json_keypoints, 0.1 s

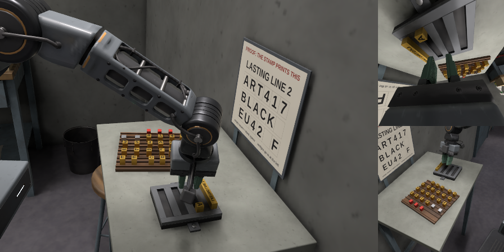R 585 56 933, -3 34 -94, -100 -2 3, 23. Camera 512 -533 1369, 9 89 -45, 99 -6 8
{"arm": {"points": [589.0, 15.5, 1045.5, 606.5, 56.7, 932.1, 563.7, 55.9, 933.3]}}

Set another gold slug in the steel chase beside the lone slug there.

{"arm": {"points": [566.8, 40.7, 1047.0, 590.0, 74.4, 932.1, 547.8, 81.1, 933.6]}}
